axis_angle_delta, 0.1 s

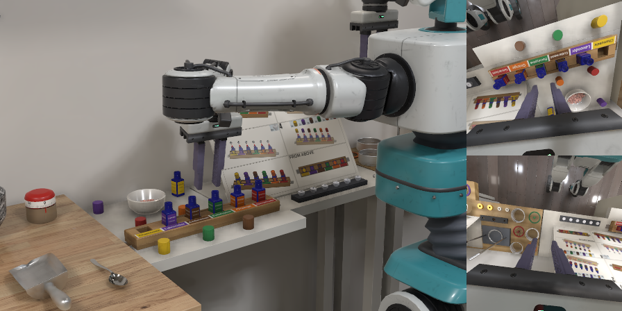R 450 -190 261, 0 0 -100, 0 100 0, 38. L 425 341 75, 21 -2 -98, 11 99 0, 34. Base. Camera -768 1040 554, 80 -52 -29, -55 -84 -2

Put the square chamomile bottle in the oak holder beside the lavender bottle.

right position: 0.0 0.0 0.0
left position: 5.2 -0.2 0.3; rotation: -0.04 -0.29 -0.96 11.0
base: 0.0 0.0 0.0
